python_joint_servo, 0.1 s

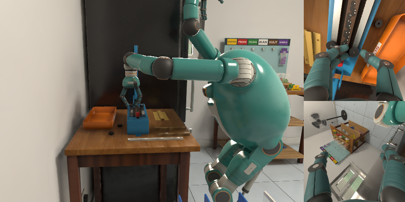R joints 160 -4 41 79 2 115 26, 119 -243 624, -49 -50 -71, 70 26 -66, 126, tips 0 -75 146, 12 74 147, -12 74 147. L joints 111 42 -69 78 -89 95 83, 571 58 101, 0 0 -100, 92 38 0, 27, tips 0 23 145, 12 -22 146, -12 -22 146. Torso joints 393. Base. Camera 386 1253 381, 6 -97 -21, -100 -7 1
right.servo_j([2.790, -0.073, 0.724, 1.380, 0.040, 2.007, 0.448])
right.gripper.move(0.126)
right.move_thumb(0.000, -0.075, 0.146)
right.move_index(0.012, 0.074, 0.147)
right.move_middle(-0.012, 0.074, 0.147)
left.servo_j([1.946, 0.725, -1.211, 1.356, -1.552, 1.658, 1.454])
left.gripper.move(0.027)
left.move_thumb(0.000, 0.023, 0.145)
left.move_index(0.012, -0.022, 0.146)
left.move_middle(-0.012, -0.022, 0.146)
torso.move(0.393)
base.move(0.000, 0.000, 0.000)

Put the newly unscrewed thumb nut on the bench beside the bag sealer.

left.servo_j([1.945, 0.719, -1.208, 1.351, -1.555, 1.663, 0.949])
left.move_thumb(0.000, 0.022, 0.145)
left.move_index(0.012, -0.021, 0.146)
